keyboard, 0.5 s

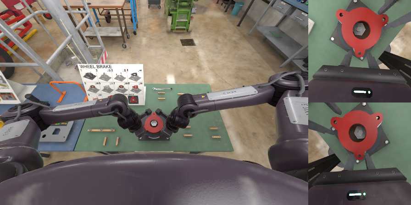R 60 613 205, -21 97 12, 50 0 86, 32. L -64 612 205, 21 97 12, 50 0 -87, 46. Base. Head 0 57. Camera 707, 0 84 54, 100 0 0

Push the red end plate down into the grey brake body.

R> r3 w2 x32 L> r2 w2 x46
